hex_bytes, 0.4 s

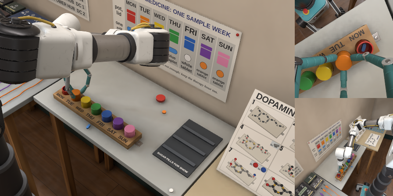R -255 951 1042, 0 100 0, 19 0 98, 32, tips 0 -22 198, 19 11 198, -20 11 199. Base. Camera 1805, 2 68 73, 100 -2 0

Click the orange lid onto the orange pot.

8067FC8048017FFB9AE7E800800800800800800800800800800800800
